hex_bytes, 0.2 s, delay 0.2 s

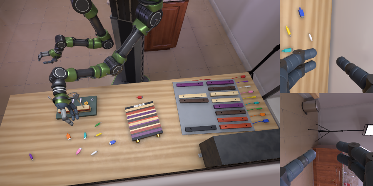R -769 956 804, -90 26 -36, -24 -97 -10, 34, tips 0 -26 146, 12 25 146, -12 25 146. L -347 770 255, 29 74 -61, 4 -64 -77, 33, tips 0 26 145, 12 -25 146, -12 -24 146. Base. Camera 1923, 0 88 47, 100 0 0

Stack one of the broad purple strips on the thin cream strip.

800800800800800800BAE800800800800800800800800800A119579BA6088127D4BCB800800800800800800800800800800800800
